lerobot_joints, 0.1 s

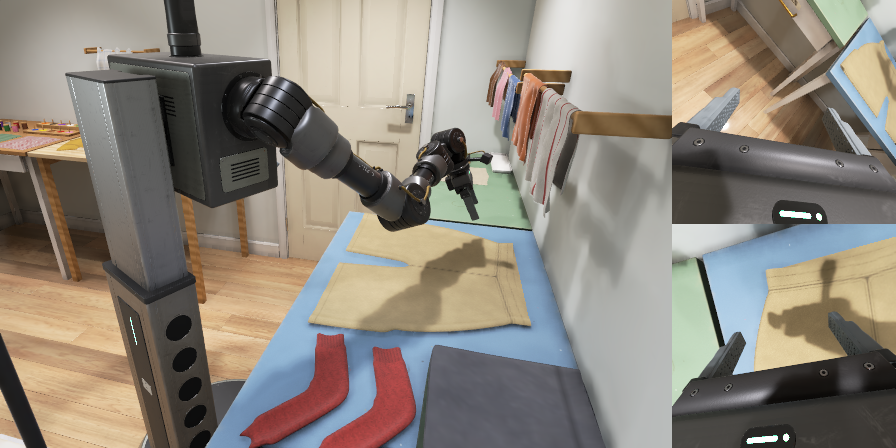R joints 44 19 -23 75 15 -104 57, 674 -400 924, 20 -41 -89, -89 -45 0, 110. L joints 21 55 -16 101 -59 -3 78, 550 346 925, 52 -59 -62, -51 -79 33, 110. Torso joints 775. Base. Camera -454 -874 1410, 67 61 -42, 67 -74 0
{"right_j1.pos": 43.9, "right_j2.pos": 18.8, "right_j3.pos": -23.3, "right_j4.pos": 74.6, "right_j5.pos": 15.2, "right_j6.pos": -104.4, "right_j7.pos": 56.6, "right_grip.pos": 100, "left_j1.pos": 21.1, "left_j2.pos": 55.0, "left_j3.pos": -16.0, "left_j4.pos": 101.0, "left_j5.pos": -58.9, "left_j6.pos": -3.1, "left_j7.pos": 78.3, "left_grip.pos": 100, "t1.pos": 775.3, "forward.pos": 0.0, "left.pos": 0.0, "turn_left.pos": 0.0}

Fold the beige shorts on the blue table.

{"right_j1.pos": 43.9, "right_j2.pos": 18.7, "right_j3.pos": -23.2, "right_j4.pos": 74.6, "right_j5.pos": 15.2, "right_j6.pos": -104.4, "right_j7.pos": 56.5, "right_grip.pos": 100, "left_j1.pos": 26.3, "left_j2.pos": 44.5, "left_j3.pos": -19.3, "left_j4.pos": 95.0, "left_j5.pos": -61.1, "left_j6.pos": -11.0, "left_j7.pos": 71.5, "left_grip.pos": 100, "t1.pos": 774.8, "forward.pos": 0.0, "left.pos": 0.0, "turn_left.pos": 0.0}
